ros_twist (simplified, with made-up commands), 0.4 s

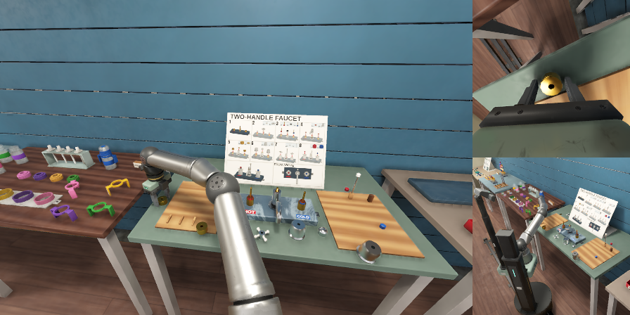R 713 -40 18, 0 0 -100, 41 -91 0, 54. Base. Camera 4 94 594, 68 -54 -49, -62 -79 0

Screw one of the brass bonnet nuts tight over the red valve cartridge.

twist: {linear: {x: -0.001, y: -0.001, z: -0.001}, angular: {x: 0.02, y: -0.01, z: 0.00}}
gripper: {position: 0.032}
cmd_vel: {linear: {x: 0.000, y: 0.000}, angular: {z: 0.000}}
